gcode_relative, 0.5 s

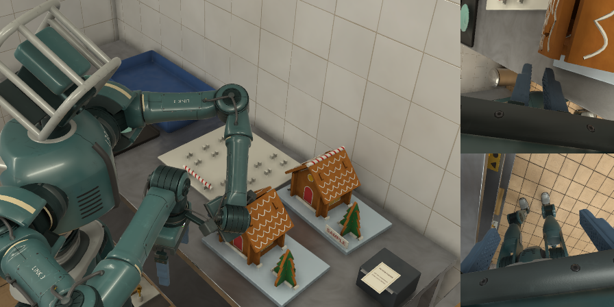R 336 -108 1170, 0 0 -100, 0 -100 0, 110. L 336 197 1001, -41 61 -67, 60 -37 -71, 17. Base. Camera 634 -852 2061, -19 77 -61, 97 26 2

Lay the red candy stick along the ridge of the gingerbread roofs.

T2 G91 G1 X-70.3 Y8.8 Z54.2 A-7.9 B-5.7 C19.9 S43.8
